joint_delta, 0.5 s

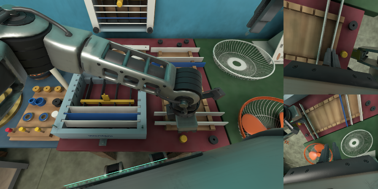R joints 122 77 -96 114 -72 111 -28, 341 -351 274, -1 0 -100, 93 -38 -1, 13. L joints 86 -15 -106 99 -99 61 12, 222 -184 33, -5 -24 -97, -97 24 -1, 3. Torso joints 360. Base. Head -13 57. Camera 108 -16 439, 52 -12 -84, -23 -97 0

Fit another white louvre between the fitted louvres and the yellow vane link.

L552535575536569551483497
